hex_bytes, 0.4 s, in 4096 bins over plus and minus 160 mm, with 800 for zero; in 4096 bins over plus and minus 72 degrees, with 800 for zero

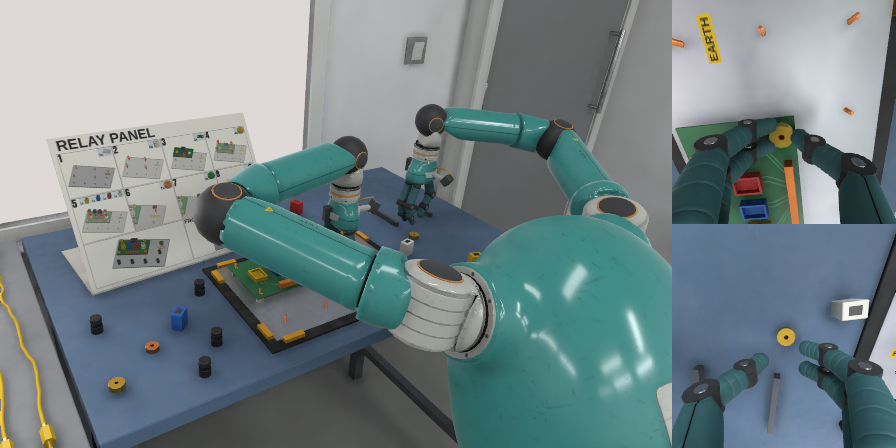R 237 560 1167, -1 100 1, -70 0 -72, 30, tips 0 -24 146, 12 23 147, -12 23 147. L 50 578 951, 0 100 0, 44 0 -90, 13, tips 0 15 145, 12 -15 145, -12 -16 146. Base. Camera 623, 4 46 89, 100 -8 0

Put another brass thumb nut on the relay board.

800800800800800800C1E8008008008008008008008008007F17FA7FD7FF801D45FFF80080080080080D803800800800800800800
